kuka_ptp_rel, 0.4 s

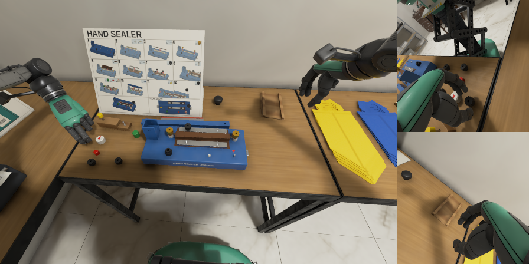R joints 121 70 -115 113 67 -56 50, 547 -275 173, 0 0 -100, 100 2 0, 31, tips 15 24 124, 23 69 125, 6 70 125, -10 40 66, -21 39 60. L joints 88 57 -99 53 122 -99 -138, 465 436 36, 0 -1 -100, 65 76 0, 33, tips 15 -23 125, 23 -71 126, 7 -71 126, -10 -40 66, -21 -39 60. Torso joints 213. Base. Head 4 43. Camera 151 6 494, 61 6 -79, 8 -100 -1

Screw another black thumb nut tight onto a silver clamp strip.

R: GRIP(31.4)
L: PTP_REL {A1 -1.66, A2 -1.23, A3 0.22, A4 -1.95, A5 -0.05, A6 0.85, A7 -1.24}
L: GRIP(21.1)
L: SET_thumb({thumb_x -0.1, thumb_y -5.9, thumb_z 0.0})
L: SET_index({index_x 0.0, index_y 6.6, index_z 0.2})
L: SET_middle({middle_x 0.0, middle_y 6.0, middle_z 0.0})
